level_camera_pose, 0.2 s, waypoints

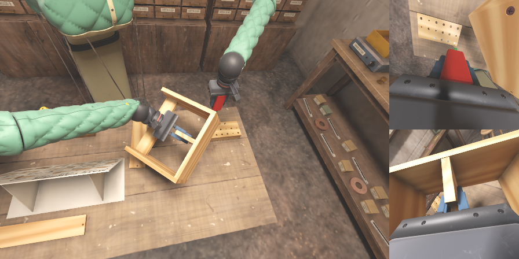R 55 652 349, 88 38 -30, -45 41 -79, 15. L 186 637 528, 0 100 1, -98 0 -19, 42. Base. Camera 868, 11 85 51, 99 -13 0
R514663337588538470455541421015 L546659382500600501402500481042 B500500500

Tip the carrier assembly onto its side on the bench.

R518667333581550469456517412000 L546659382500600501402500481032
